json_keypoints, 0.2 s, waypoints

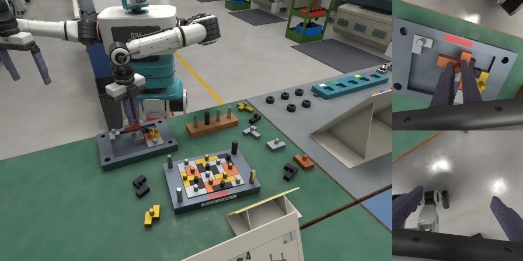R 360 -371 219, 0 0 -100, -26 -97 1, 128. L 463 8 87, 0 0 -100, -72 69 0, 13. Base. Camera 1211 239 638, -78 0 -63, 2 100 -2
{"right": {"points": [360.3, -370.1, 338.6, 378.9, -299.1, 218.2, 340.9, -442.1, 218.9]}, "left": {"points": [462.9, 8.2, 207.0, 451.2, 19.6, 87.0, 475.0, -3.1, 87.0]}, "base": [0.0, 0.0, 0.000]}

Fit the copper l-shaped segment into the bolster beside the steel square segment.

{"right": {"points": [360.5, -370.0, 338.5, 379.0, -299.0, 218.1, 341.0, -442.1, 218.9]}, "left": {"points": [463.2, 8.1, 193.3, 456.1, 14.8, 73.3, 470.6, 1.0, 73.3]}, "base": [0.1, 0.0, 0.000]}
